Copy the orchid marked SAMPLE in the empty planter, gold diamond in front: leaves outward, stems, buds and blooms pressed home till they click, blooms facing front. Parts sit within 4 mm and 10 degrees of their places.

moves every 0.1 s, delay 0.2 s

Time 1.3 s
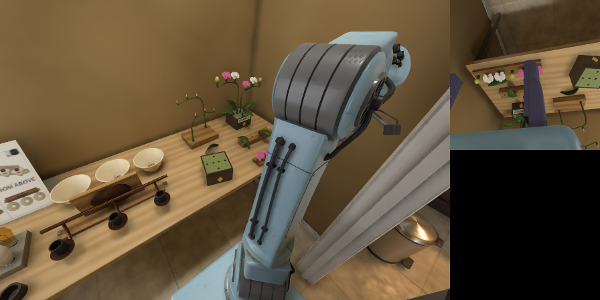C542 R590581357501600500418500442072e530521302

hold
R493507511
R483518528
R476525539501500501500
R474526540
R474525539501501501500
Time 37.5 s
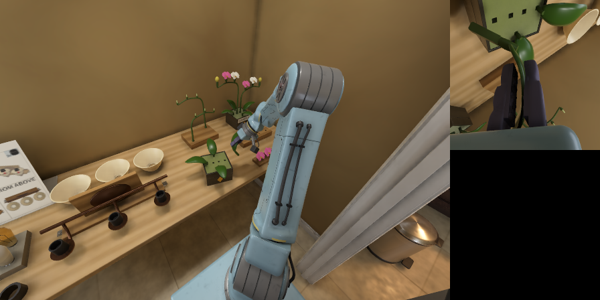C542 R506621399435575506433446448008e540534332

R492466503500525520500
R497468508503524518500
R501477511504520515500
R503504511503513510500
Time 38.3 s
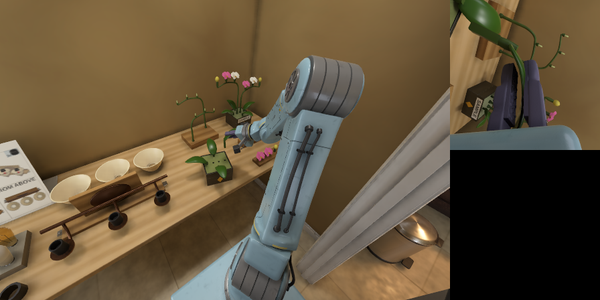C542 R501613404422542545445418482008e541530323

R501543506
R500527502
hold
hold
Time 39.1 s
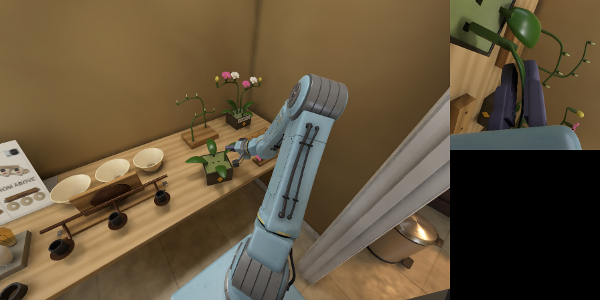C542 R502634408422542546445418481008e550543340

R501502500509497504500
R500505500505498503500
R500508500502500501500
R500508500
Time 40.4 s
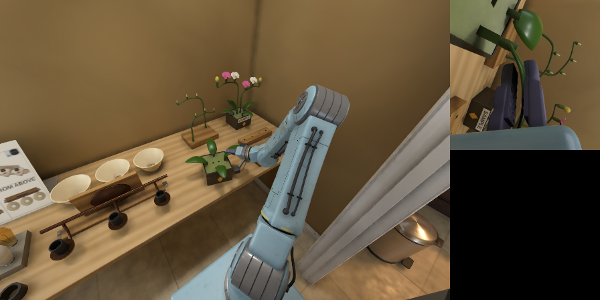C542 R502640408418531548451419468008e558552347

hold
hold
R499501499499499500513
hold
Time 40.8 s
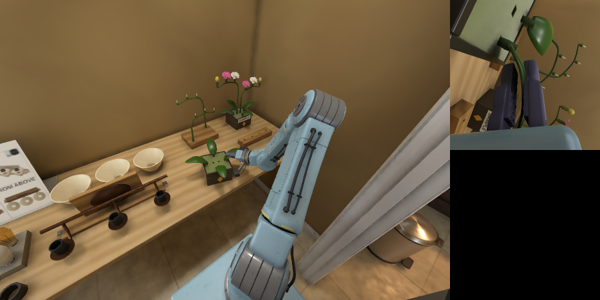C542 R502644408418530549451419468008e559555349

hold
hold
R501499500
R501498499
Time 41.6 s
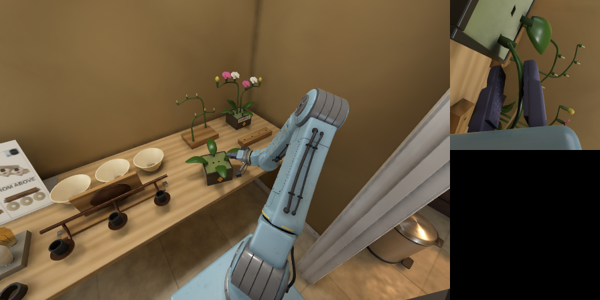C542 R505642405418531548451419468021e560554347

R515477472489508500500
R504471468481513501500e478458455
R494470470476515502497e471459451
R490474477475516503500
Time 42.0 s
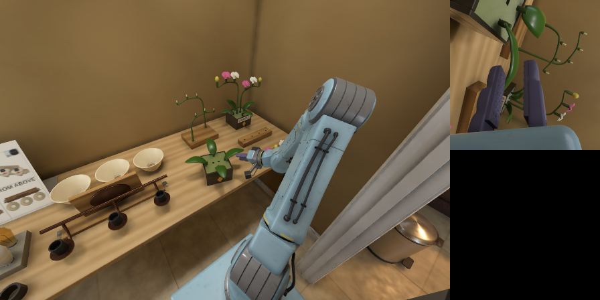C542 R514633394422537551449416483022e560543334

R484480489476516504500
R477486505476516506500
R472492519476516508500
R469497529478515510500
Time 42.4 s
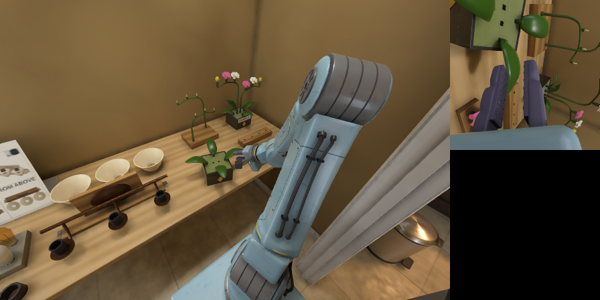C542 R509623387432552552455415527019e545528316

R468500533479515511500
R468501534479515510500
R468501534479516510500e481509525
R469502536479516512500e480512529
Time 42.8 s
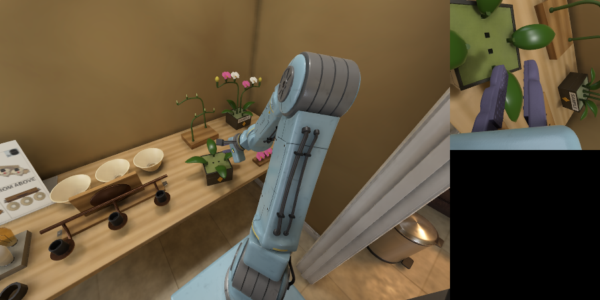C542 R495621399435560547477425563019e537528321

R469504539479516515500
R473507543481517517500
R476510545483517519500
R478512547484517521500
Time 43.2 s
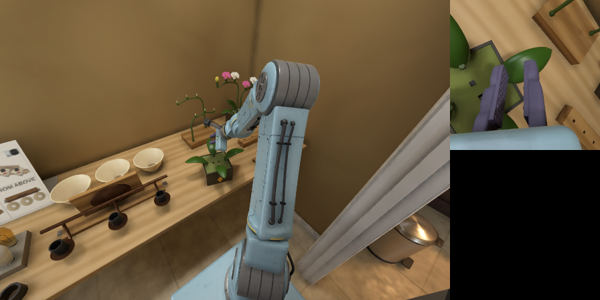C542 R481623415434561543507448585019e529534333

R480513548485518522500
R480513548485518523500
R481512547486517522500
R480514546488515519500
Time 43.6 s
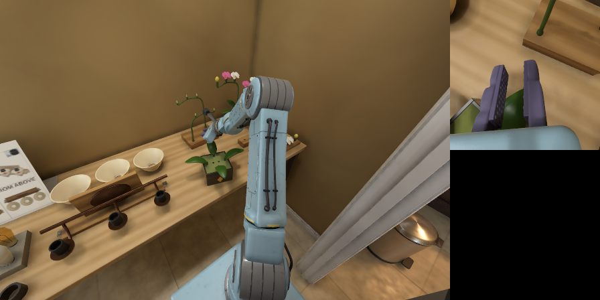C542 R471628436428551547542478588019e526547351

R478514540490512515500e491536528
R483511527494508510500
R495504511
hold
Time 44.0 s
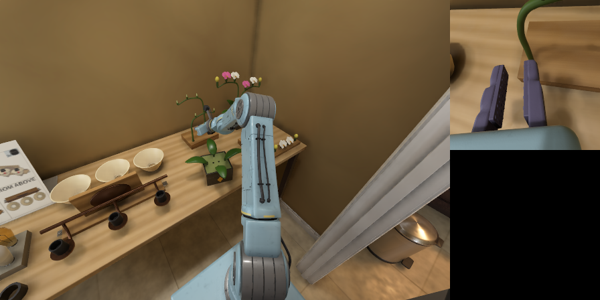C542 R461635454426541553560507579018e522562364

R501499500
hold
R493504505
R484509512
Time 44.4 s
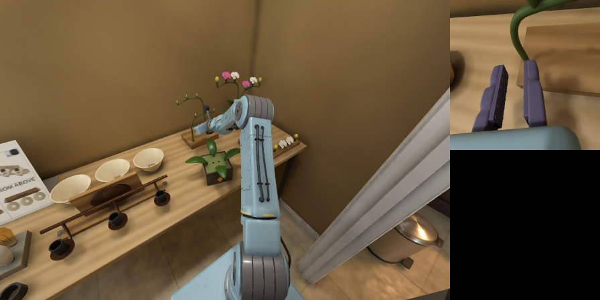C542 R461635455426540554562508578018e522565366

R478512515
R479511515
R486508510
R492504503
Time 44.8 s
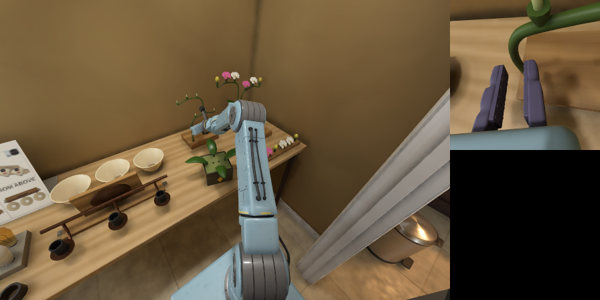C542 R453639460426540554561508579019e517570369

R497500499
hold
hold
R500499500500500500482
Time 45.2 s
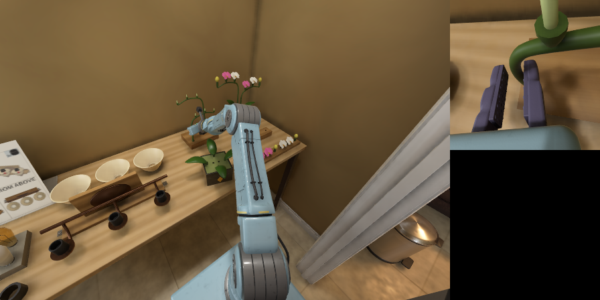C542 R450640462426540554562508578019e514574371

hold
R500500500
hold
hold
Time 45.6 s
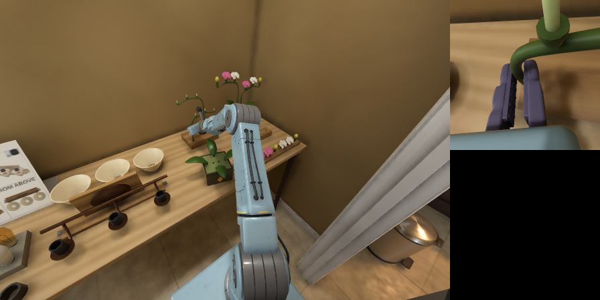C542 R450640462426540554562508578009e514574371

hold
R500487500
R501473500
R503460497500501500500
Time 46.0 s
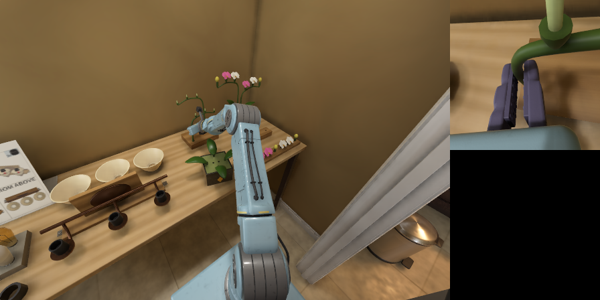C542 R450640462426540554562508578008e514574371

R505457494500502500500
R511452486501504500500
R516451479501505500500
R520457473500506499500
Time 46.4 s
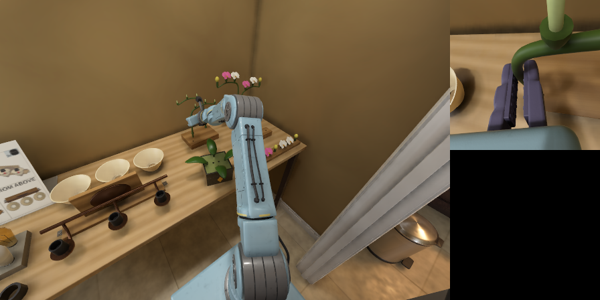C542 R452622460427540556563508577008e514564365

R523466470500506499500
R527478464500506499500
R530489459500506499500
R532496455500507499500
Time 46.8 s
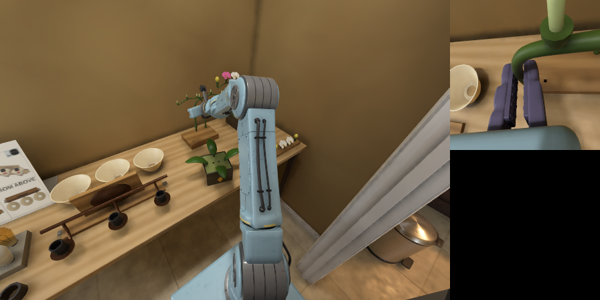C542 R461605447433539562570507571008e517546350

R533500454500506500500
R533503453500506500500
R533506454500506499500
R531515457500506499500
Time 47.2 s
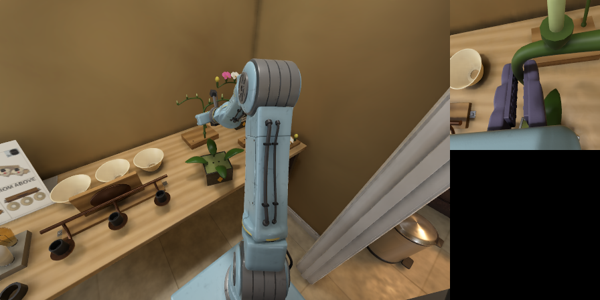C542 R475603428439539569576506564008e521532332

R528525461499506499500
R522533470499505499500
R515534478500504500500e505506513
R508523489
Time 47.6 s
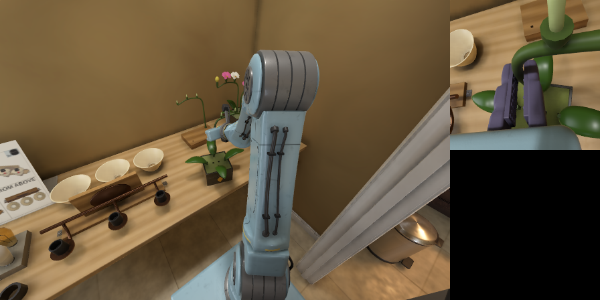C542 R488610410446540574582506557008e521526320

R503508497
R500501500500500499500
hold
R500500500
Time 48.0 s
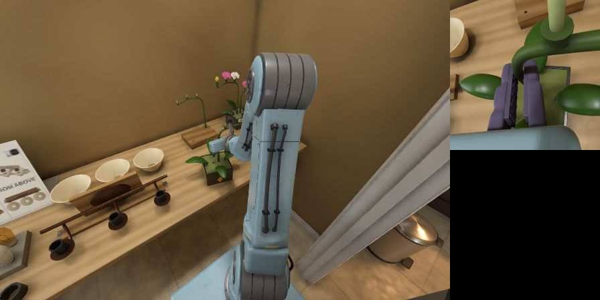C542 R492618406448540576584506554008e523528324

hold
R500502500
R501504501
R501508501
R500510500
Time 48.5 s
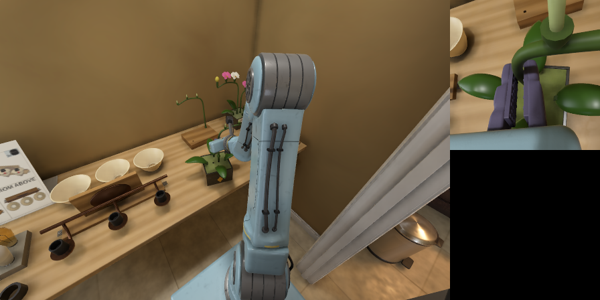C542 R492619406449540576584505554008e523528324

R500507500
R500502500
hold
hold
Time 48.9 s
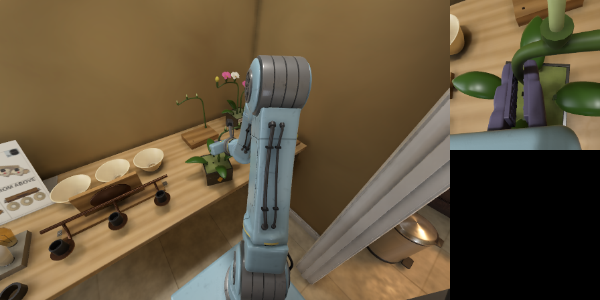C542 R492622406449540576584505554008e523530327

R499509500
R499518500500500499500
R498519501500500499500
R498514501
hold
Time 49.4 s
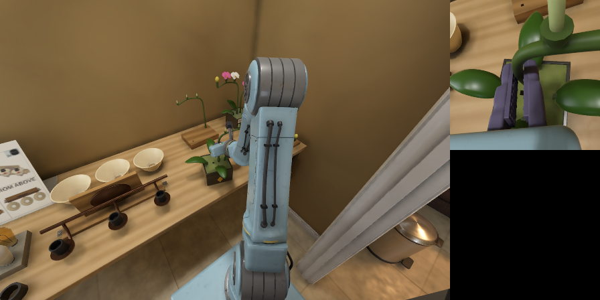C542 R492626406449541576584504554008e522532331

hold
R499504501
R500500500
R500499499
